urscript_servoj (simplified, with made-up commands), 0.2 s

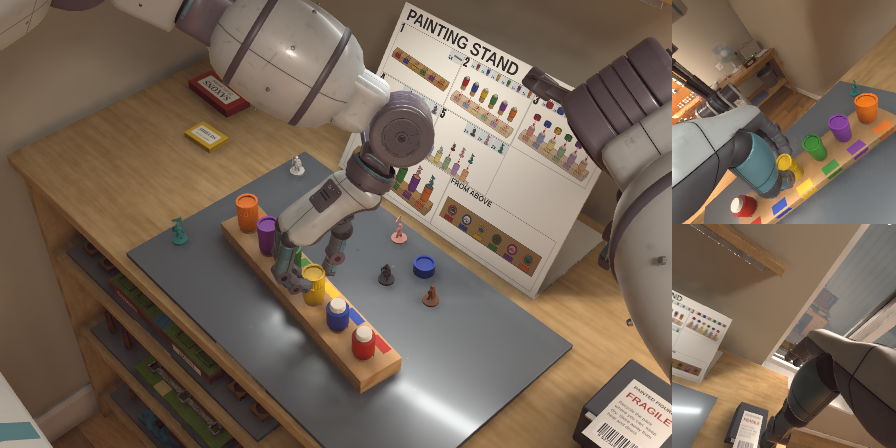R joints 105 55 -92 115 54 -74 72, 704 -208 401, 12 1 -99, 99 -10 12, 119, tips 21 -14 152, 30 130 154, 6 130 155. L joints 97 32 -117 88 115 -90 -142, 568 179 98, 0 -1 -100, 98 -21 0, 23, tips 22 -35 153, 34 -79 154, 9 -78 154. Torso joints 561. Camera 55 -473 997, 46 55 -70, 76 -65 0
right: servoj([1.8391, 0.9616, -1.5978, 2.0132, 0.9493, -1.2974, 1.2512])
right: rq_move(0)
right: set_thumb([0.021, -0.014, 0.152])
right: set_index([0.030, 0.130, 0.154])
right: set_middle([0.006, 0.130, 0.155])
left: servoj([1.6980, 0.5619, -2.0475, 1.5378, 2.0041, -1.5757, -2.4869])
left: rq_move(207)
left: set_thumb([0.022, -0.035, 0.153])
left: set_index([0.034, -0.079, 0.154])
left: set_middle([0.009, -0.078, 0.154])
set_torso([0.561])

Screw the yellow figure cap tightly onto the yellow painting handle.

right: servoj([1.8407, 0.9606, -1.5967, 2.0117, 0.9498, -1.2976, 1.2504])
left: servoj([1.6956, 0.5582, -2.0505, 1.5328, 2.0002, -1.5746, -2.4850])
left: rq_move(238)
left: set_thumb([0.023, -0.057, 0.146])
left: set_index([0.032, -0.069, 0.151])
left: set_middle([0.008, -0.068, 0.150])
